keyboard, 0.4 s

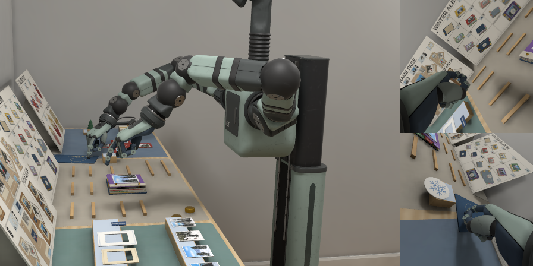R -350 461 1879, -6 99 -9, -61 -11 -79, 0, tips 27 66 79, 24 84 104, 4 34 54, -8 31 49. L -161 338 1294, -1 100 1, 99 1 17, 0, tips 28 -66 79, 24 -92 102, 4 -34 54, -9 -32 50. Base. Camera 469, 1 19 98, 100 -3 0

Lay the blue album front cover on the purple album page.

R> a33 r13 w35 i4 e3 l3 index 1 11 -2 L> a43 f11 w77 e10
